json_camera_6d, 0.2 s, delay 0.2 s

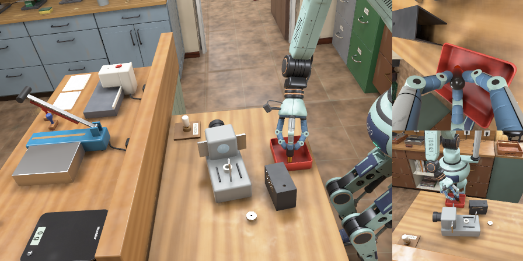R 301 48 1089, -6 100 3, 29 -1 96, 18, tips 0 -17 146, 15 8 146, -15 8 146. Base. Camera 1594, -13 -78 -61
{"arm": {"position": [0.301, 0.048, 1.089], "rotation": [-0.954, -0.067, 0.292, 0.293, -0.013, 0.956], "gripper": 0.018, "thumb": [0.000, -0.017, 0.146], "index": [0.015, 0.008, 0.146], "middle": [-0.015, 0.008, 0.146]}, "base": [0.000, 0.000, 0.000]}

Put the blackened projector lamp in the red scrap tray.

{"arm": {"position": [0.301, 0.049, 1.090], "rotation": [-0.954, -0.068, 0.291, 0.293, -0.014, 0.956], "gripper": 0.006, "thumb": [0.000, -0.018, 0.146], "index": [0.015, 0.009, 0.146], "middle": [-0.015, 0.009, 0.146]}, "base": [0.000, 0.000, 0.000]}
